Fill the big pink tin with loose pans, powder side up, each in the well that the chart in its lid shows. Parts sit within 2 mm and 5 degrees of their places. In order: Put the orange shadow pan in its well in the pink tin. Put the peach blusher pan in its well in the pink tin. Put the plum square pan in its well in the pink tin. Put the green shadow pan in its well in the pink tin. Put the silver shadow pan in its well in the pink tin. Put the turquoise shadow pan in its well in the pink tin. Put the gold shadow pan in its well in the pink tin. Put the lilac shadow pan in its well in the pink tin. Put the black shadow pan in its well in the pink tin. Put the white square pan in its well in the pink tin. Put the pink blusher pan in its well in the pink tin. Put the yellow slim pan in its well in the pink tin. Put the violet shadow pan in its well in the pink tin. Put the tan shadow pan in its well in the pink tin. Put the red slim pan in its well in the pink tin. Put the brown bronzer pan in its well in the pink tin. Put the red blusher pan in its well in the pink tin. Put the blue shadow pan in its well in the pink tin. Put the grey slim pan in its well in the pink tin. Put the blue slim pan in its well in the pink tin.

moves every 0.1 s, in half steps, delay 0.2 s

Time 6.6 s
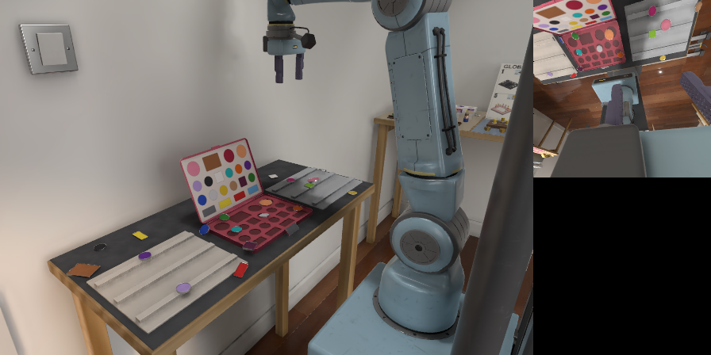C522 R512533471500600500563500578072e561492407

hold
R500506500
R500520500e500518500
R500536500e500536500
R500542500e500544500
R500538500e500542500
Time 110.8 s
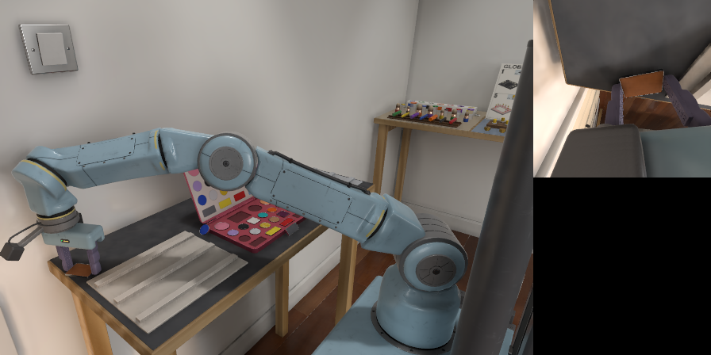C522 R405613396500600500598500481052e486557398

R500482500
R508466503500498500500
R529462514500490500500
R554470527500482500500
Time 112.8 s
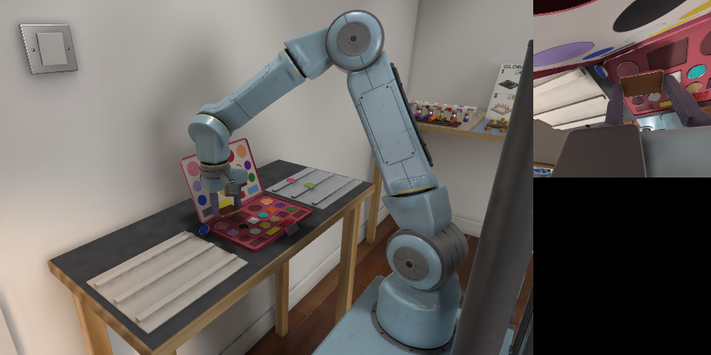C522 R478602436500600499569501572051e546509422

R511520512500490500500
R504510505
R500502500500500500500
R498500499
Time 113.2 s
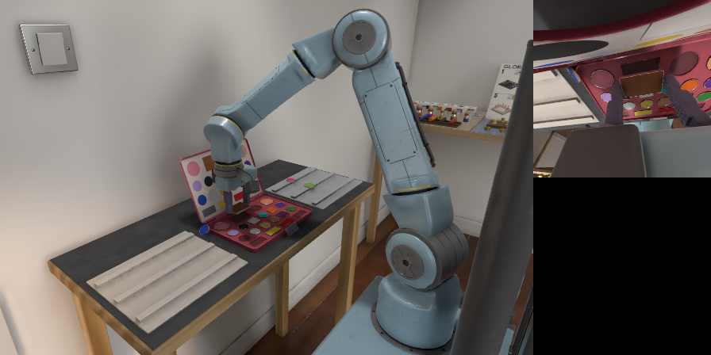C522 R482605440500600500562500579051e548509424

hold
R499508502
R498520503501502498500
R498526503
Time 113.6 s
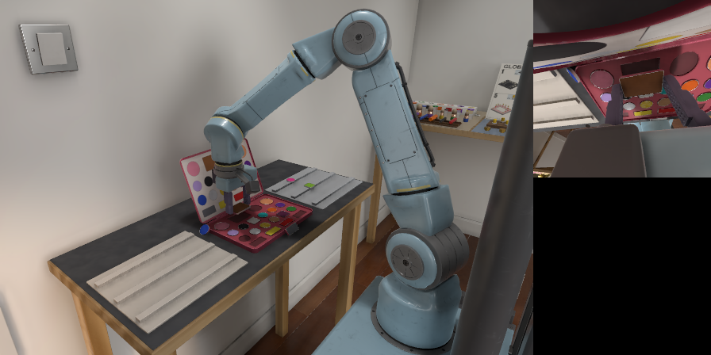C522 R481606440500600500562500578051e547510424

R499522502
R500518500
R500512500500500500510
R500506500500500500503
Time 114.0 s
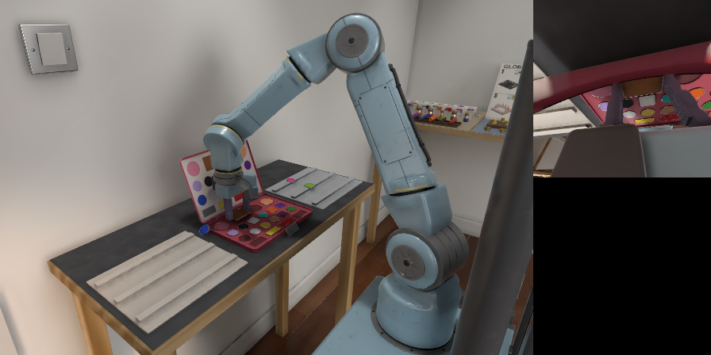C522 R481610441501600500563499578051e545511426

hold
hold
R498496499
hold
hold
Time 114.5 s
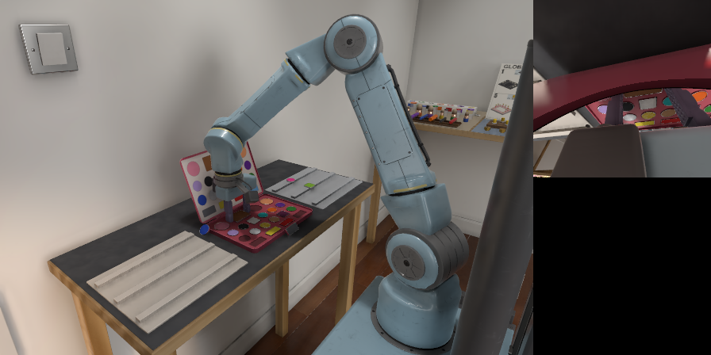C522 R481611441501600500563499578053e544511426

hold
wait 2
R506482506500504500487
R511466516499510502500
R527472540498526503500
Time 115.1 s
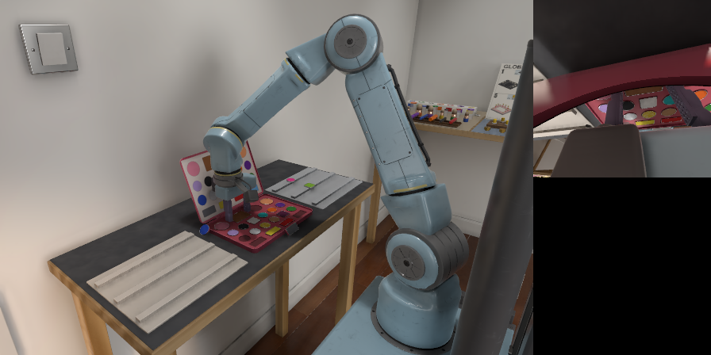C522 R481609441501600500564499577052e545511425

R543486567497542505500
R552490582496552507500
R557490586493556507500e540496518
R558490588491556506500
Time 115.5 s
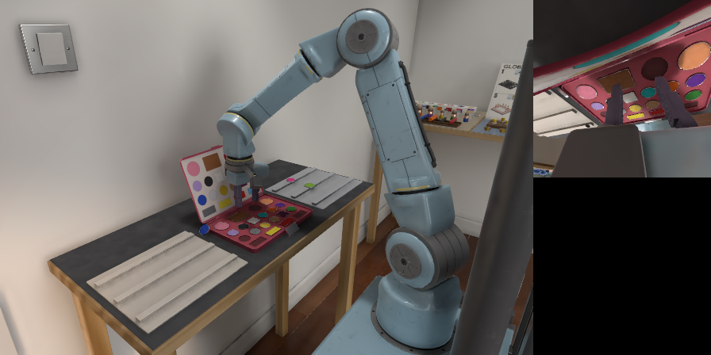C522 R490605454497600498582504556041e552508425

R560490592491558506500
R556490587492556505500
R558490588492556505500
R554492591491556504500
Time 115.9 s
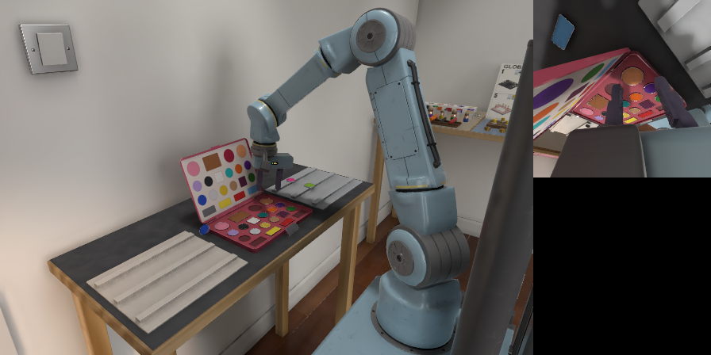C522 R503603473490599495598510516041e560509430

R549496595487558501500
R531504597485560498500
R513510600484562495500
R481522594483558489500
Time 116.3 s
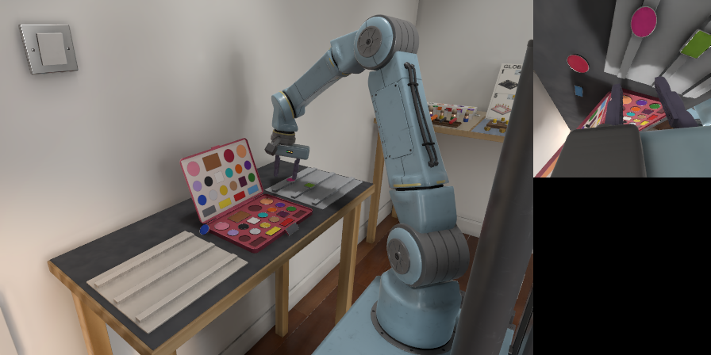C522 R513601493486599491595511472041e561513439

R454528577483548485500e447570577
R426528539490528486500
R414516493495508492500
R418502458500490500500
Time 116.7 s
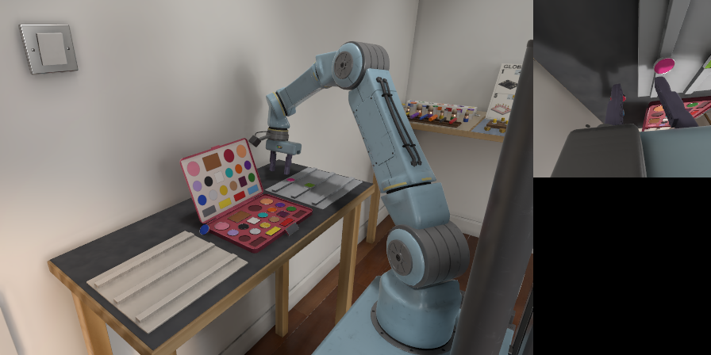C522 R504607509491598484581498441041e551526454

R432496443502480504500
R454494450504482505500
R465500462503486502500
R483502482502492501500
